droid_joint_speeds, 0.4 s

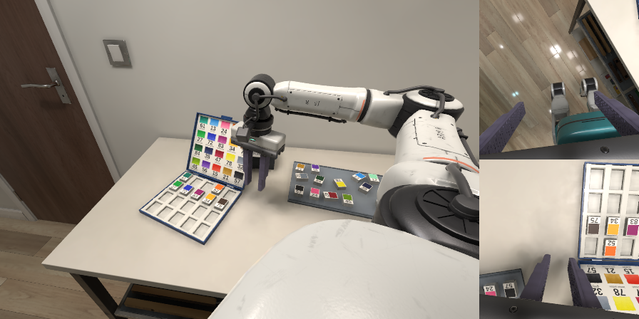R joints 86 92 -83 110 -89 93 -72, 351 -476 75, 0 0 -100, 100 1 0, 33. L joints 138 32 -91 111 -43 98 -98, 288 100 318, 0 0 -100, 0 -100 0, 128. Torso joints 292. Base. Head -55 35. Camera 120 -72 478, 47 -67 -57, -82 -57 0

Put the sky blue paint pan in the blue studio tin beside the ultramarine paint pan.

[0.11, 0.65, -0.11, -0.13, 0.00, 0.00, -0.44, 0.74, 0.01, 0.00, 0.00, -0.01, 0.01, 0.01, 0.00, 0.00, -0.005, 0.000, 0.000, 0.000, 0.00, 0.00]
